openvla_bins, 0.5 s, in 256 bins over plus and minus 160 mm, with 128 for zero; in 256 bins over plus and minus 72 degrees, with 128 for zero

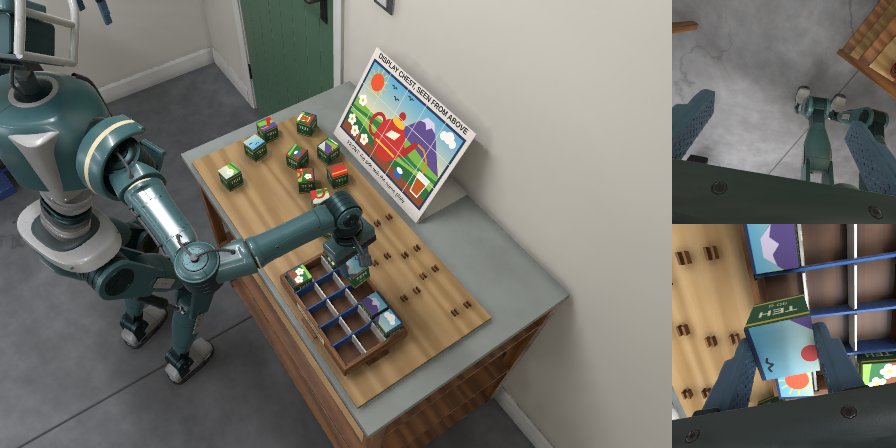R 42 97 1246, 13 60 79, -79 55 -29, 47. L -707 -616 1571, 0 59 81, 81 47 -35, 110. Base. Camera 2011, 0 -59 -81

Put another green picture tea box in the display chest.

134 135 126 128 132 132 100 128 128 128 128 128 128 255 128 128 128
